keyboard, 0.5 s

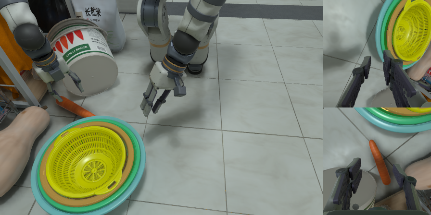R -338 531 538, 6 99 12, -78 12 -62, 64. L -46 504 434, -43 89 -17, -81 -47 -35, 25. Camera 712, -2 76 65, 100 3 0

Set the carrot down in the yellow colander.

R> a17 f76 w27 i2 q17 l2 x1
